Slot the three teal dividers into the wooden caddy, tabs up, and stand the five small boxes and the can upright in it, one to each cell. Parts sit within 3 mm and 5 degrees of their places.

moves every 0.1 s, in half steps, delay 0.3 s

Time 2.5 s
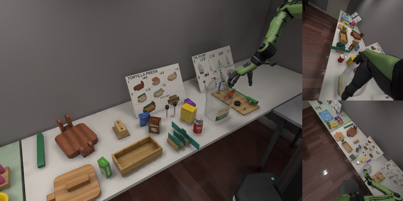C536 R623657496500600500400500492096t515488623i521606624m504606625r487607622e687568547

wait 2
Ri501500500r500489501
Ri502500500m501500500r500458494
Ri502500500m502500500r502437467
Rm502500500r503451448
Rr502479458
Rr501497480
Rr500499493
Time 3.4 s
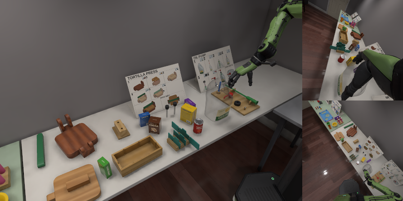C536 R623657496500600500400500492096t515488623i523605624m505606625r488549601e687568547

Rt500501500i500498501m500499500r500500495
R501500498498504499500t500509501i500488501m500491500
R504502498496510499500t500511501i500486501m500488500
R510506498488520498500t500514501i501489500m500488500
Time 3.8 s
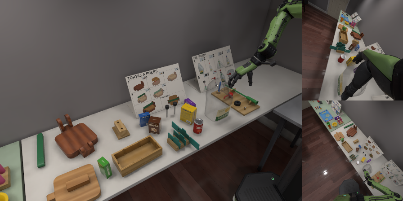C536 R623657496500600500400500492096t515488623i523605624m506606625r490539569e687568547

R514510496484530497500t500512500i501490500m500488500
R518512497478540495500t500512500i500489500m500488500
R522514495474548494500t500513500i500489500m500488500
R525514495473552496500t500512500i500489500m500488500
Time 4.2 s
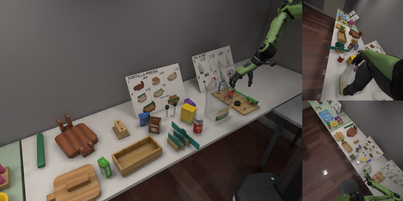C536 R625657496501600494400501502075t515502624i524591626m506593625r490540566e691570546

R525514495473554496500t500510500i500488500m500488500
R525514495470556496500t500509500i500487500m500488500
R525514495470556496500t500509500i500494500m500488500
R524514496473556496500t500510500i500494500m500495500
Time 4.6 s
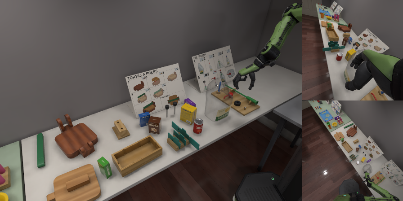C536 R629660494499597476407507536045t515517624i524576626m506577625r490540566e700576543

R524514496474554497500t500504500m500496500
R524514496474556497500t500504500
R525514495474556497500t500503499i500497499m500496499
R527512496474556497500t501509497i499495498m500495498r500500497
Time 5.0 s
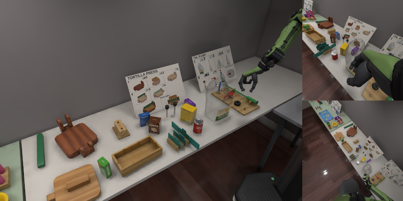C536 R634663493488590459428521567023t515528625i524565626m506565626r490540566e709582539

R528512497474556497500t500501500i500500499m501500500r500501500
R528514497474558497500i500502501m500502501r500500501
R528514497476558498500
R527512496478552498500
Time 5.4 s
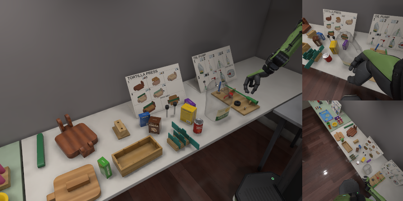C536 R638665492471582451460537584012t516534623i523560624m506561624r490540565e718587532

R524510496484544497500t500499500
R518508497487534497500
R513506497490524500500
R508504499494514501500
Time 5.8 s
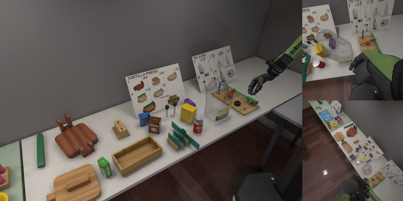C536 R643668491452574453495552586018t515531624i524563626m506563625r490540566e726592525

hold
hold
hold
B501500501
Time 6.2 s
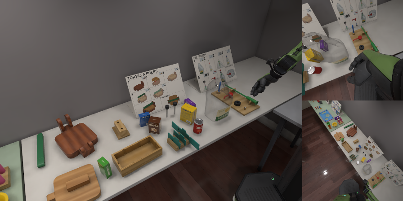C536 R645669491446572456508557582018t515530624i524563626m506563625r490540566e728593523

B504500505
R500498500500500500500 B510500514
B518500525
R494500498 B526501535
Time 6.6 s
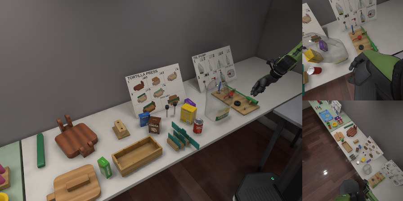C536 R644669491446572456508557582018t515530624i524563626m506563625r490540566e727593523

R493502496 B532501544
B538502552
B544502559
B550503566
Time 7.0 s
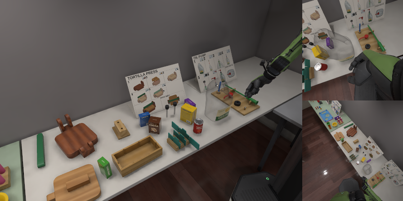C536 R629669483450571451500557582018t515530624i524563626m506563625r490540566e708593524

B554503571
B557504577
B560504580
B562505583
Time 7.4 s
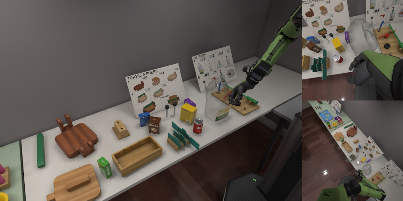C536 R599669465460571443485557581018t515530624i524563626m506563625r490540566e670593519

B563505584
B564505585
B563505583
B562505582
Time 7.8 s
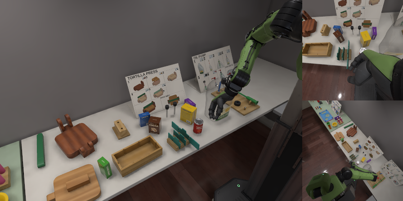C536 R567669434475572435466557575018t515530624i524563626m506563625r490540566e623593503

B559505578
B556504573
B551504567
B546503561
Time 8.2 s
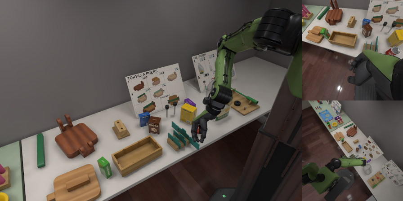C536 R542669395492572431449557565018t515530624i524563626m506563625r490540566e581593476

B541503554
B535502545
B529502537
B522501528
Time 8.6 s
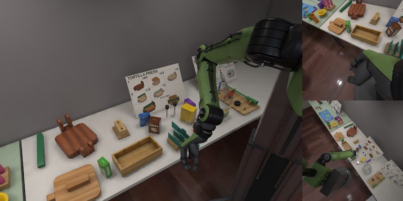C536 R531669362504572430438557555018t515530624i524563626m506563625r490540566e553593449

B515501519
B507501509
B503501501
B504501493
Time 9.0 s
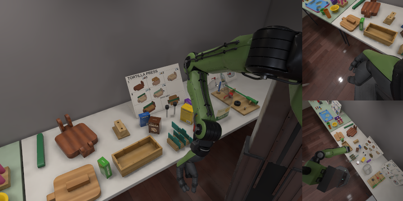C536 R527669346510572431434557549018t515530624i524563626m506563625r490540566e542593434

R500500503 B508501484
B512501473
B516500463
B521500453
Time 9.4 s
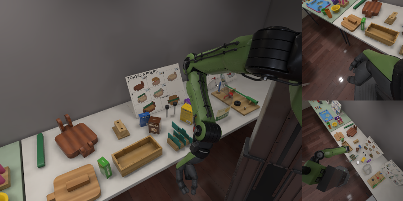C536 R526669346509571431434557550018t515530624i524563626m506563625r490540566e542593434

B524500445
B527499437
R500500500 B530499428
B533498422
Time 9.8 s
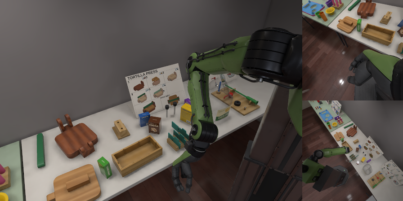C536 R521669349502572430440557557018t515530624i524563626m506563625r490540566e546592434

B535497417
R499500502 B538497412
B539497411
B540496408
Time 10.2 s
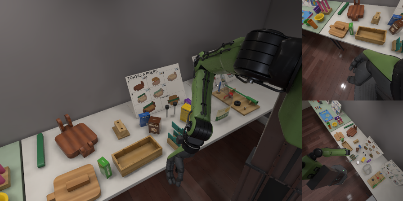C536 R514669357488572431453557568018t515530624i524563626m506563625r490540566e555592436

B540496407
B541496408
B541496410
B541496411
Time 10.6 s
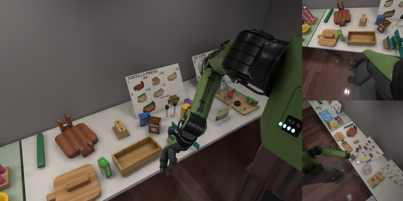C536 R507669368471572436471557577018t515530624i524563626m506563625r490540566e566592435

B539496415
B537496419
B535496424
B533496430
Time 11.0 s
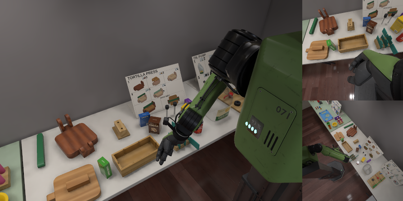C536 R503669381456572446491557582018t515530624i524563626m506563625r490540566e577592431

B531497437
B528497445
R498500499 B524498451
B520498458
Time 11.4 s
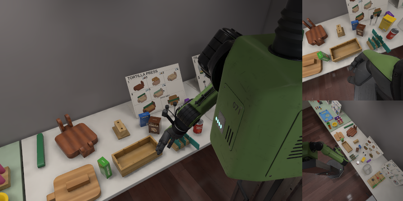C536 R502669393446572456509557582018t515530624i524563626m506563625r490540566e585592425

B516498466
B513498474
B509498483
R498500499 B504498491
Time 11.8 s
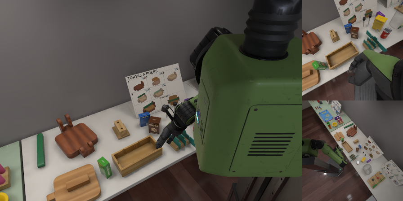C536 R503669400441572464519557580018t515530624i524563626m506563625r490540566e589592421

hold
hold
hold
hold
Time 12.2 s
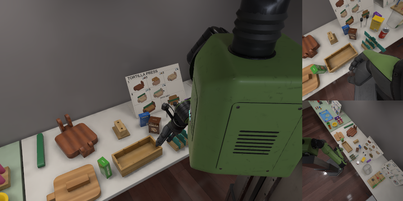C536 R502669401440572465521557580018t515530624i524563626m506563625r490540566e590592420

R498500499
hold
hold
B500500500
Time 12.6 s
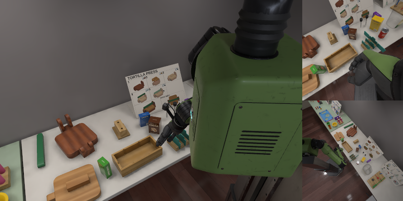C536 R503669401439572465522557579018t515530624i524563626m506563625r490540566e590592420

hold
hold
hold
R504510511503502497500
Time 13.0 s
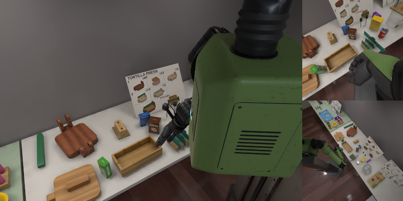C536 R503669401439572466522557579018t515530624i524563626m506563625r490540566e590592419

R508520525505506494500
R514534543508510491500
R518546559511514486500
R529560578517520483500
R537566593519524480500
R545564599521526478500
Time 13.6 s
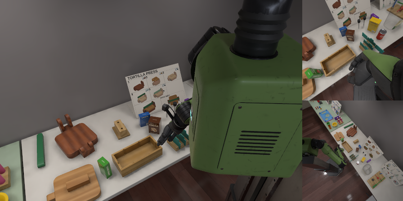C536 R505674408441576472528552581018t515530624i524563626m506563625r490540566e589594420

R551560602522528477500
R557556601522528477500
R562550603522530477500
R568542600522530477500
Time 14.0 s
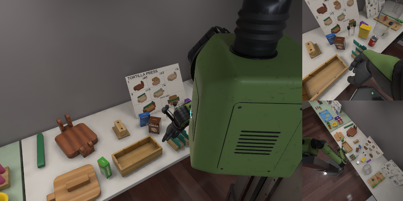C536 R514688428450586492549536580018t515530624i524563626m506563625r490540566e585599419

R572534595522532477500
R568526584521528478500
R561518568517524480500
R546510548513518485500
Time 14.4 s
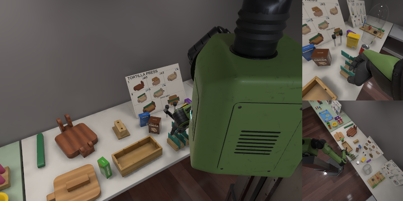C536 R528699449466593514569515571018t515530624i524563626m506563625r490540566e581603419

R531504531508514491500
R516500516505508497500
hold
hold
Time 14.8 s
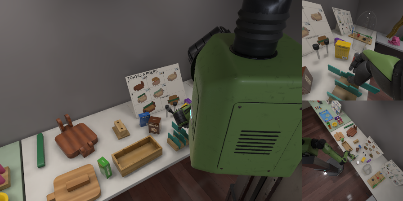C536 R540703463481594528580498560018t515530624i524563626m506563625r490540566e577606418

hold
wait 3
R500512500498500499500
R500526500496502499500
R500538500494502498500
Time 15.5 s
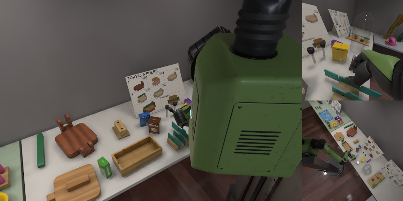C536 R541702464482594530581497558018t515530624i524563626m506563625r490540566e577606419

R497542500493502499500
R498538499494502501500
R500526500
R500514500
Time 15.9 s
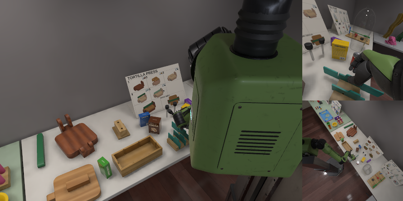C536 R541710464484595527582498557018t515530624i524563626m506563625r490540566e573611415

R500504500500500500500
hold
hold
Rt500504500i500494500m500495500
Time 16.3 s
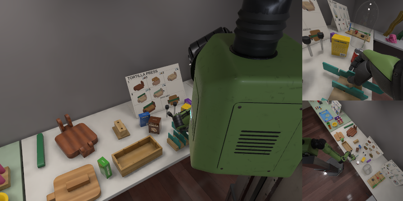C536 R541713464483595525583499556018t515530624i524563626m506563625r490540566e571614414

Rt500505500
Ri500493499m500494499
Rt500504500i500493499m500494499
Rt500504500i500494500m500495500
Rt500504500i500495500m500496500
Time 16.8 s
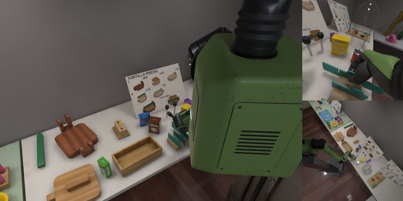C536 R541713464483595525583499556008t515534624i524557626m506558625r490540566e571614414

Rt500499500i500499500m500496500
Rt500504498i499498498m500499499r500500499
Rt500505498i499498499m500500499r500500497
Rt500507498i499497499
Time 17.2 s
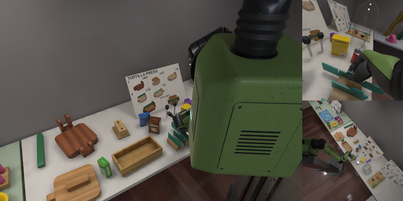C536 R541713464483595525583499556002t515536625i524553626m506553625r490540566e571614414

Rm500499500r500500497
Rt501505499r500501498
Rm500498499r500501498
hold
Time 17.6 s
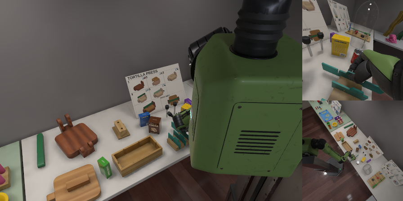C536 R541713464483595525583499556001t515537624i524553626m506554625r490540563e571614414

R500490500503500500500
R502476501
R502458501506498499500
R500448497506494499500
R488442493502482494500
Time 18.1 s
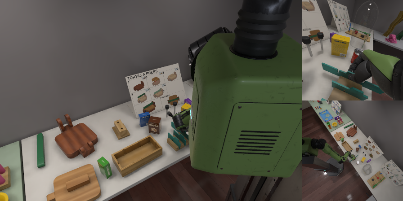C536 R541712464484595526583499556001t515537624i524553626m506553625r490541561e573612415

R476446488495466488500
R467454483490454481500
R464464481487448479500
R460470480485444477500
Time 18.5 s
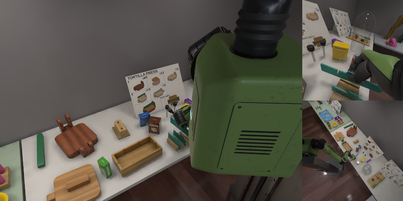C536 R540701463484595527577495564001t515537624i524552625m506554625r490541561e578604420

R458472478485444477500
R454474477488444477500
R449476476489444478500
R444476477491442480500
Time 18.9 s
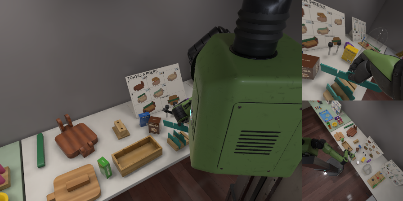C536 R532694459491599512547493588001t515537624i524552625m506554625r490541561e579598426

R440476479492442481500
R437476479495442481500
R433474481497440482500
R428472480498440483500
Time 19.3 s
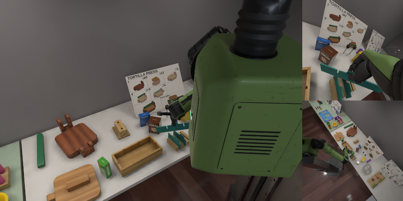C536 R522689454504600504506496600001t515537624i524552625m506554625r490541561e576595429

R424470479500440484500
R418466477503440487500
R415464477506440489500
R412458474508438494500
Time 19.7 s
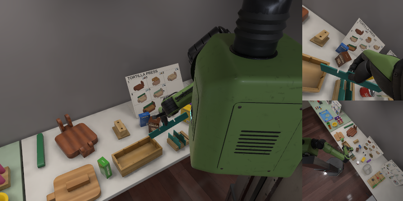C536 R508683450515599506464500593001t515537624i524552625m506554625r490541561e572595432

R409454475509438495500
R408450473514440496500
R411446473517444498500
R421448476517450501500
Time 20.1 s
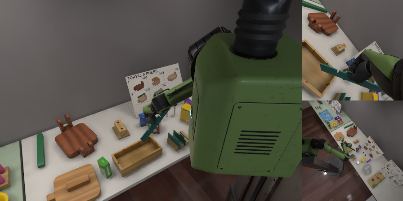C536 R490675446517597518428500569001t515537624i524552625m506554625r490541561e566597433

R434454482516458503500
R451464488513470503500
R468474492509480502500
R484488494504490501500
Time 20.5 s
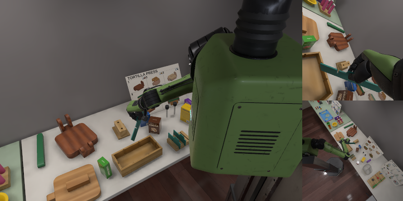C536 R473664441508594535407494537001t515537624i524552625m506554625r490541561e561600433

R494494498
hold
hold
hold
